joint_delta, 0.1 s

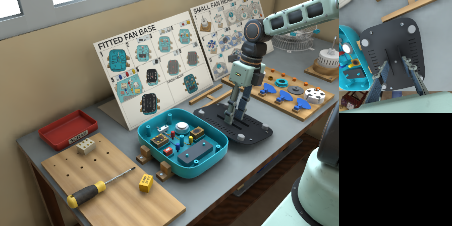R joints 80 67 58 95 -51 58 -3, 430 -290 828, 2 23 -97, -6 -97 -23, 45. Torso joints 372. Base. Camera -25 461 1469, 57 -57 -59, -71 -70 -1

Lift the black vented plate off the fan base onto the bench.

R500500500500500500500512 B500500500
